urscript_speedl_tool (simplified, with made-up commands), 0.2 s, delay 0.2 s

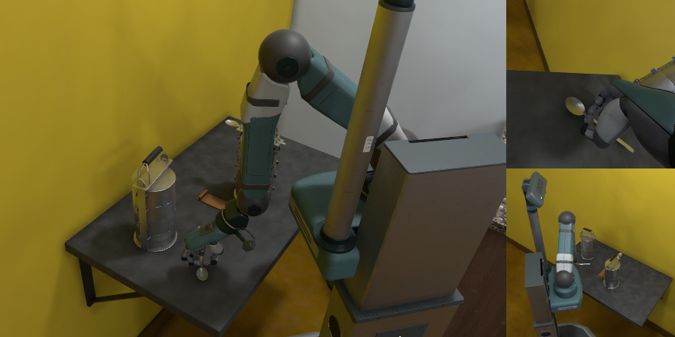R -45 945 832, 0 100 0, -100 0 -6, 0, tips 18 37 105, 19 53 107, 6 44 65. Base. Camera 964, 6 60 80, 100 -9 0

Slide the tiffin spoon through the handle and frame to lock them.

speedl(in_tool([-0.080, -0.003, -0.206, 0.01, -0.02, 0.14]), a=5)
rq_move(255)
set_thumb([0.000, 0.000, 0.000])
set_index([0.000, 0.000, 0.000])
set_middle([0.000, 0.000, 0.000])
set_base([0.000, 0.000, 0.00])
